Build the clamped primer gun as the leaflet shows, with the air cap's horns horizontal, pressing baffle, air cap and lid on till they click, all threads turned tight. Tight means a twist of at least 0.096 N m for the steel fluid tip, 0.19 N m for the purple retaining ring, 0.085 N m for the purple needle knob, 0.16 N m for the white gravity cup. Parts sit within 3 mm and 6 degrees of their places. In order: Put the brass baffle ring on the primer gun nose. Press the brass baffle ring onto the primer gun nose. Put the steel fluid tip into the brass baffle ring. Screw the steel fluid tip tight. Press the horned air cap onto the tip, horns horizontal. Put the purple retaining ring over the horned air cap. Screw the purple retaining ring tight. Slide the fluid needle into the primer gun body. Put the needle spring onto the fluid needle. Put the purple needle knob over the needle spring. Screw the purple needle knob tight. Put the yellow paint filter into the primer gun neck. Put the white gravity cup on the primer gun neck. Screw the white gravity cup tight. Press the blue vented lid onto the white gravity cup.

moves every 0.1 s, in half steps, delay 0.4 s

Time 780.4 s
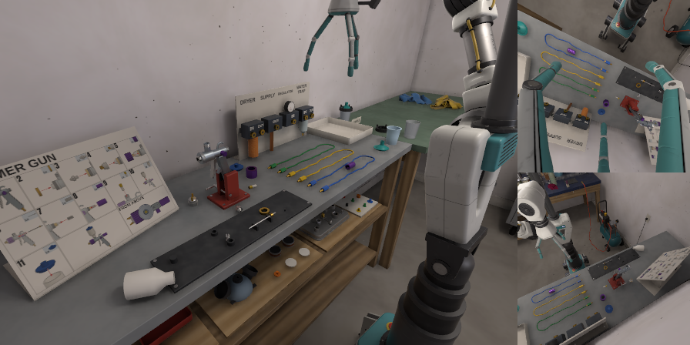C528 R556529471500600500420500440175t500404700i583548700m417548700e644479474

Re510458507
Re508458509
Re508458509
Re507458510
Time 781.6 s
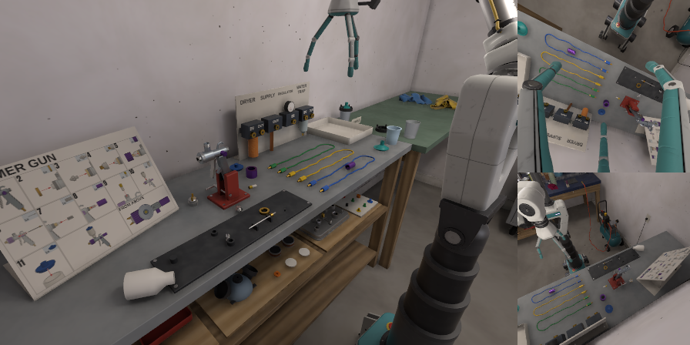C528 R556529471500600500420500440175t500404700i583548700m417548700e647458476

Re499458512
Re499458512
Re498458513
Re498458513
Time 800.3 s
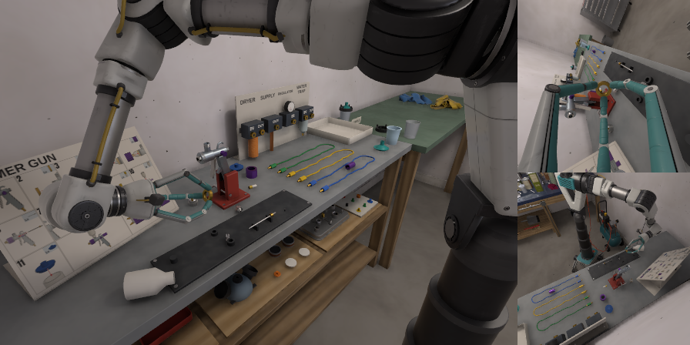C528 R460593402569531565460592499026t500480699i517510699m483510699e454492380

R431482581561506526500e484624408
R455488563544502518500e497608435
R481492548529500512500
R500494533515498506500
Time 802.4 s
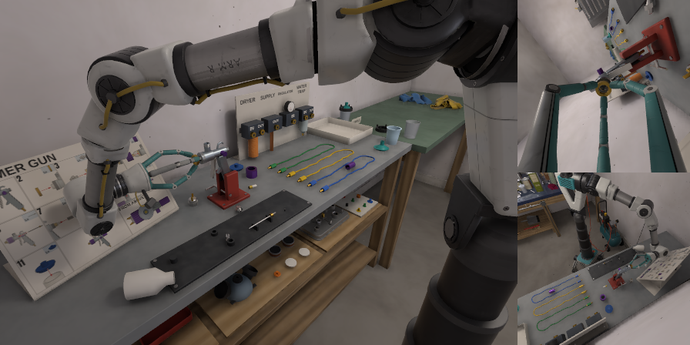C528 R446588436575500566442548566026t500480699i517510699m483510699e449519359

hold
R507494500
hold
hold
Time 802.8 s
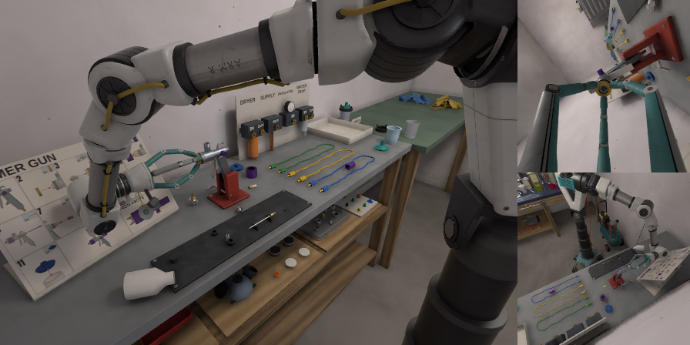C528 R447587437575499566443548566026t500480699i517510699m483510699e449518359

hold
Rt500507498i490494497m510495497
Rt500499500i500500501m500500501
Ri501500500m499500500
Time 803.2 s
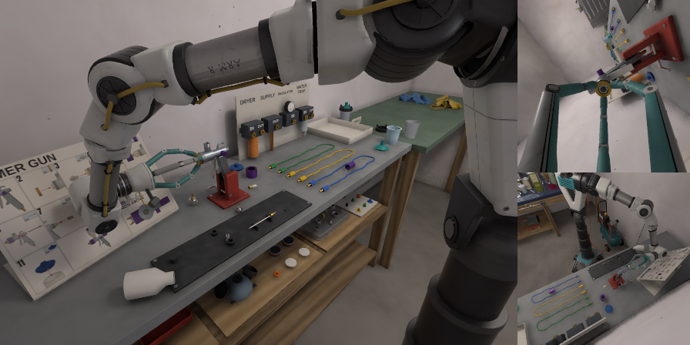C528 R447588437575500566443548566026t500480699i517510699m483510698e449518359

Rt500498500i501501500m499501500
Rt500498500i501501499m498501499
Rt500497500i502501500m498501500
Rt500499500m498501500
Ri501501500
R504496495t500499500i501501500m499501500
R500496493i502501500m498501500
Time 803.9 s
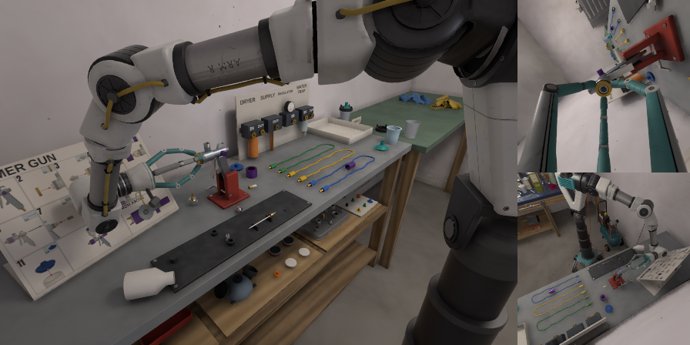C528 R448587437575499566443548566033t500476699i520512699m481511699e449518359

R497496488500498500500
R495494486499496502500
R497494488
hold
hold
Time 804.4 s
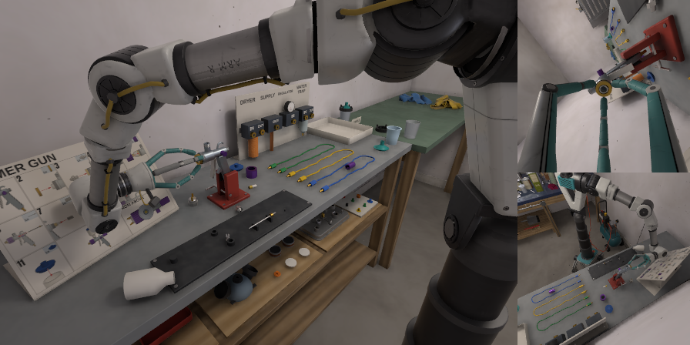C528 R447587437575499566443548566037t500474699i521513699m479512699e449518359

hold
hold
R504494498
hold
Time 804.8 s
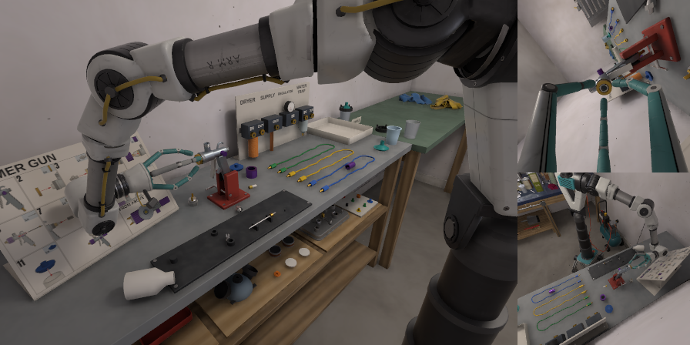C528 R446587436574500567441548565038t500474699i522513699m478513699e448517359

R505494496
R505492494
hold
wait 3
Rt500504500i496498500m503498500
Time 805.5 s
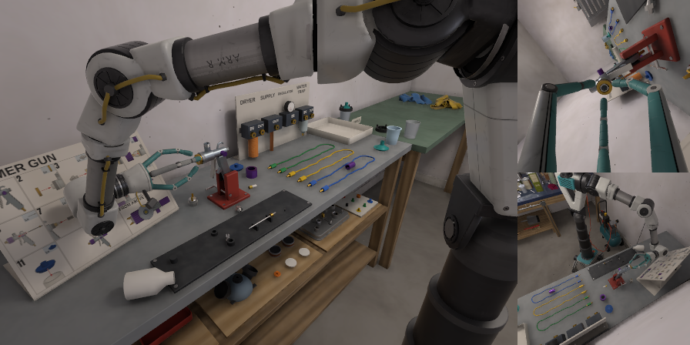C528 R446587435574500567441548565038t500474699i522513699m478513699e448516360

hold
Rt500504500i496498500
Rt500504500i496498500m503498500
Rt500504500i497498500
Rm503498500
Rt500501500i499499500m501500500
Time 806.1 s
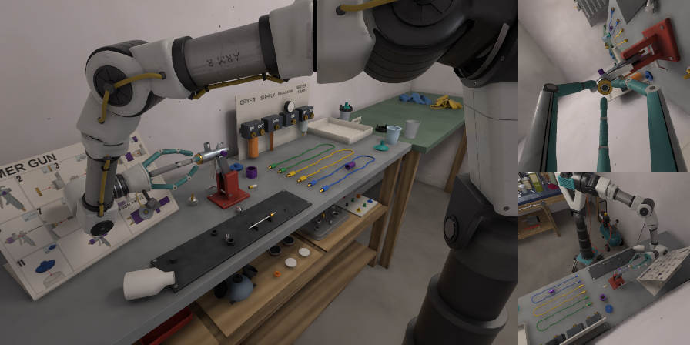C528 R446587435574500567441548565031t500478699i519511699m481511699e448516360

Rt500507498i490494497m509495498
Rt500501501i500500501m501500501
Rt500504499i495497499m505497499
R506494499t500496502i505503502m497502502
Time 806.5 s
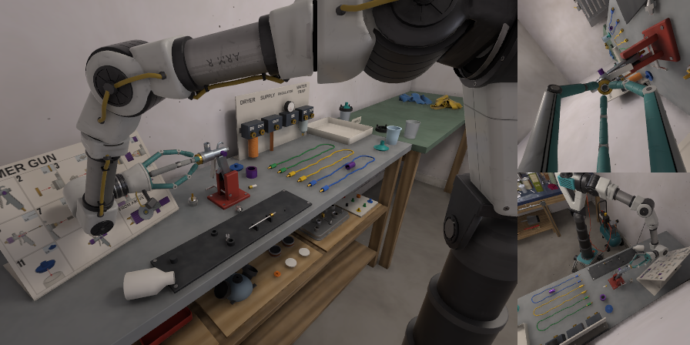C528 R446587435574500567441548565023t500482699i515509699m484509699e448516360

R509494502m498501501
R512494504t500497501i504502501
R514496505
R517496508
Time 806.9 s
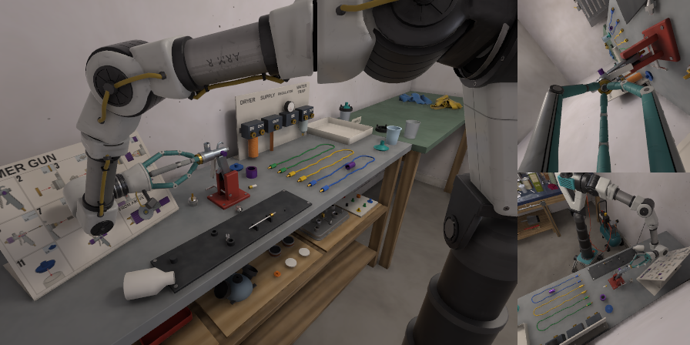C528 R446587435574500567441548565015t500486699i511507699m488507698e448516360

R519494512
R522494514i502501501m499501501
R527494518
R528494519i503502502m499502501
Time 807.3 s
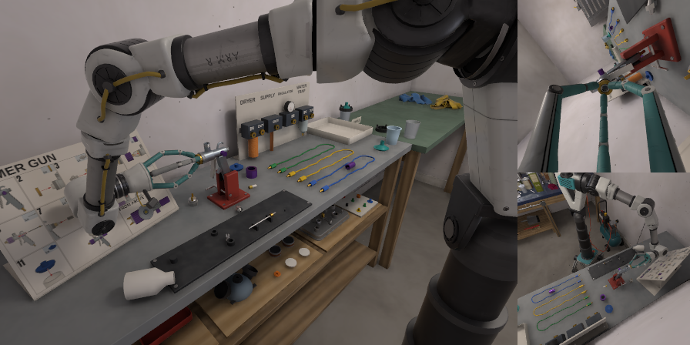C528 R446587435574500567441548565020t500483700i514508699m485508699e448515360

R532492521
R532492521i504503502m500503502
Ri505504503m500504503
Ri505505504
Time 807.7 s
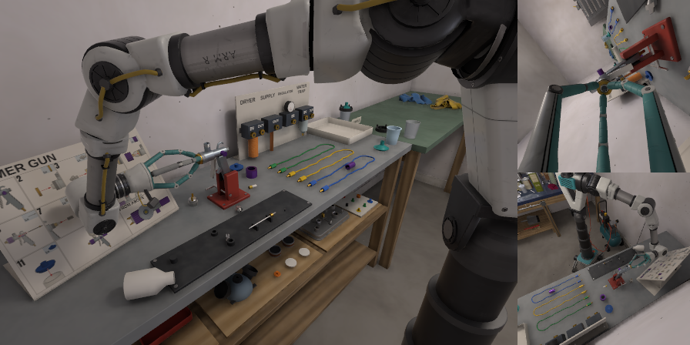C528 R447587436574500568441548565020t500482700i513507698m485507698e448514361

Rt500505498i499501501m502502501
Rt500508497i494498499m507499499
Rm507498499
Rm508498500
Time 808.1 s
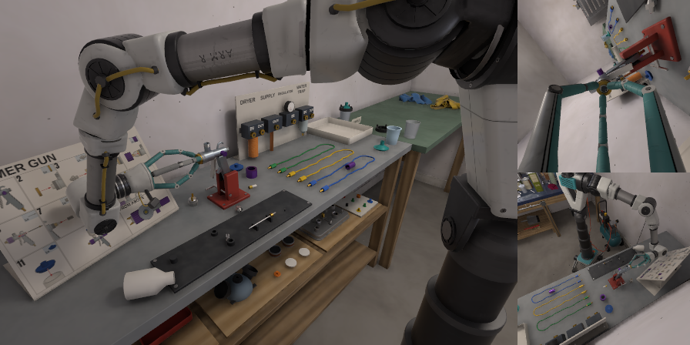C528 R447587436573500568440548564020t500482700i513506697m484507697e448513361

R526490515t500502500i497499501m506500501
R522492511t500498501i501502502m502502502
R515492506t500495502i504503503m500503503
R510492500i505504503m499503503
R504494495t500494502i505504504m499504504
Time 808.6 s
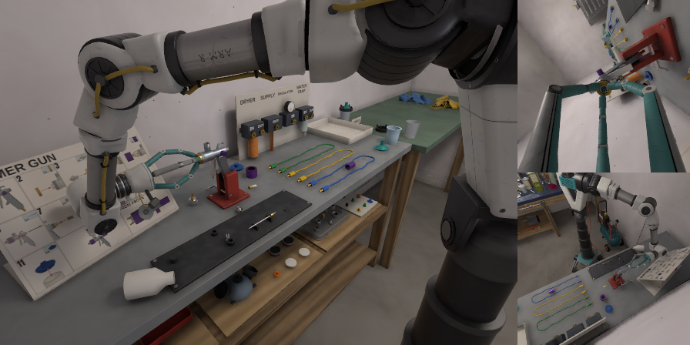C528 R447587436574500568440548564018t500486698i513506696m484507696e448512361

R500494493t500494501i506505503m498504503
R499496494t500499500i506504503m498504503
Ri506503502m498504502
R501496498t500502500i501500500m498503502
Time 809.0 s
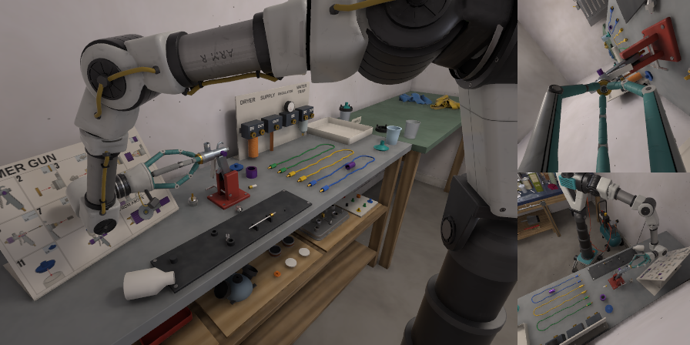C528 R447587436574500567441548565020t500482699i513507698m485507698e448513361

Ri498499499m499500500
Ri497498499m500498499
hold
hold
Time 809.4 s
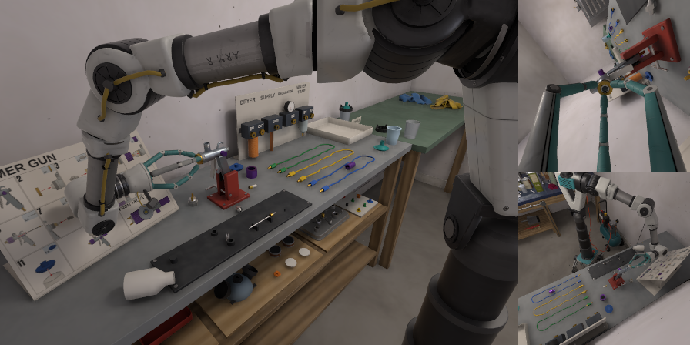C528 R446587435574500567441548565029t500480700i519511701m483512701e448516360

hold
R504498498
hold
hold
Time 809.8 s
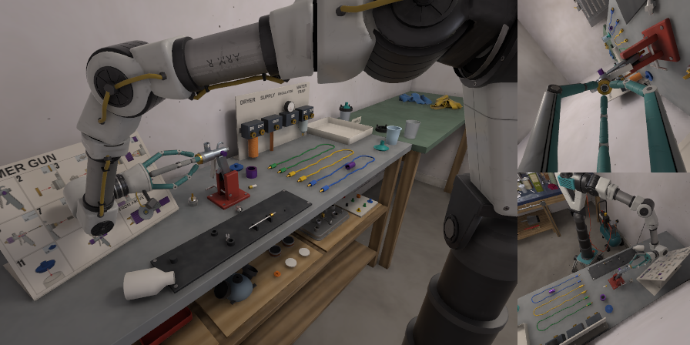C528 R446587435574500567441548565026t500481700i517510700m483510700e448516360

hold
R504494495m501500500
R495488476496502505500t500497500i503502500m498501500
R488480453489504512500
R489464424478510523500
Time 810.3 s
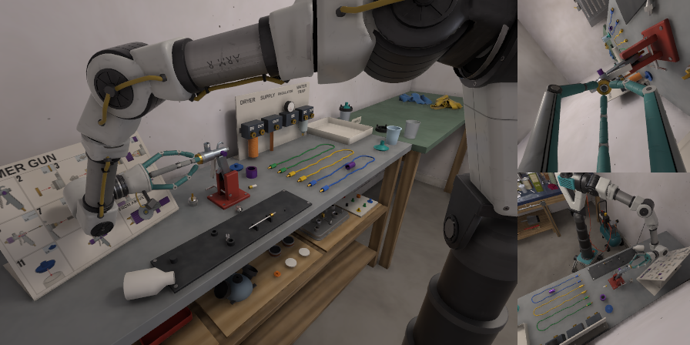C528 R446588435574500567441548565026t500481700i517510700m483510700e448517359

R501450403468514536500
R512438388459518547500
R519430379456520552500
R520428377453520552500
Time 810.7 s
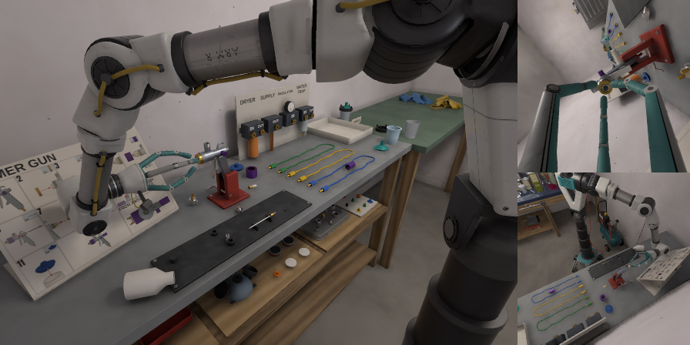C528 R444586429575507565440548564031t500478700i519511700m481511700e448509362

R520430380454520551500
R518438393458518546500
R517448408464516541500
R515458424470514533500
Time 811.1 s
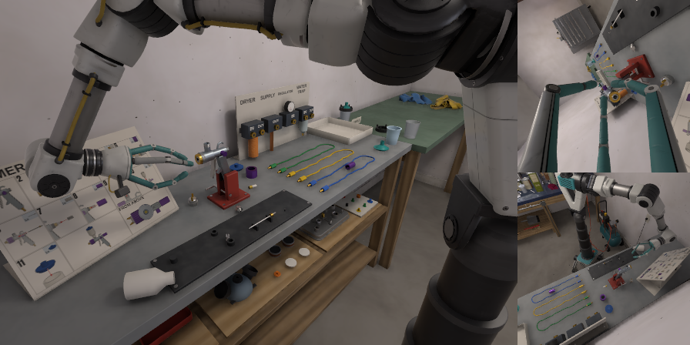C528 R446579410574542553433546558032t500478700i520512700m481511700e457481381

R511466438476512525500
R509478459484508515500
hold
hold
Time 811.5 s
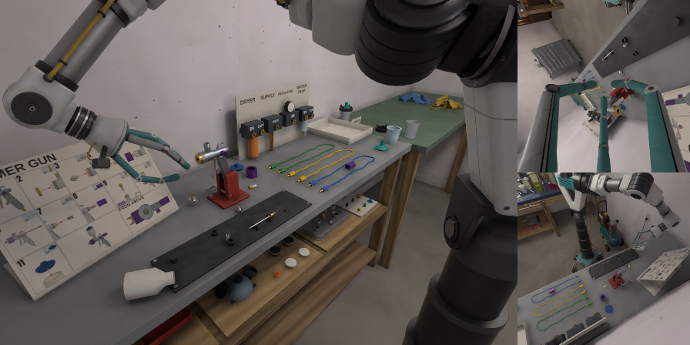C528 R448572393564568535427541555032t500478700i520512700m481511700e470465394

hold
hold
hold
hold
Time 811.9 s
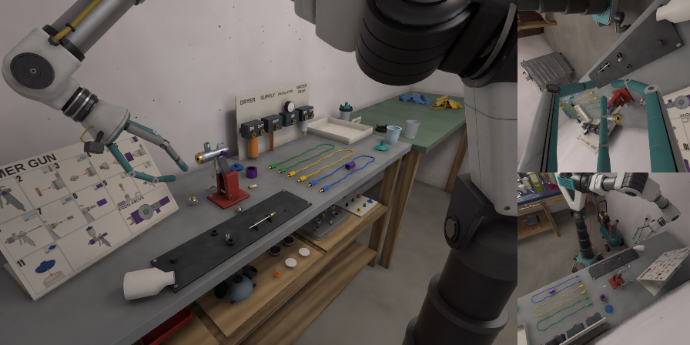C528 R448570388561574528426540554032t500478700i520512700m481511700e474462398

hold
hold
R503500500
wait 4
B499500497
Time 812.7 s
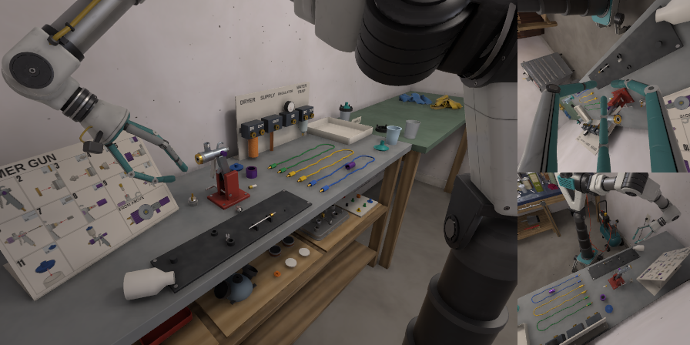C528 R448570388561574528426540554032t500478700i520512700m481511700e474462398

B497502487
R503496500 B493504472
Re492516501 B489506458
B486507445
